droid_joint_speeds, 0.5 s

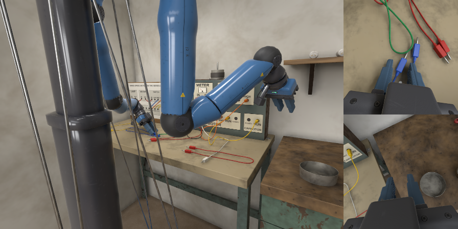R joints 40 -11 136 15 -85 -18, 414 -417 231, 64 -20 -74, -29 -96 0, 27. L joints 30 13 71 38 -101 -114, 464 282 20, 6 -66 -75, -100 -9 0, 32. Torso joints 742. Base. Camera -365 -493 373, 78 59 -22, 60 -80 -5

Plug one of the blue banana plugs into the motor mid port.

[0.00, 0.00, 0.00, 0.00, 0.00, 0.00, 0.72, -0.02, 0.00, -0.01, 0.00, 0.02, 0.01, 0.97, 0.000, 0.000, 0.000, 0.000]
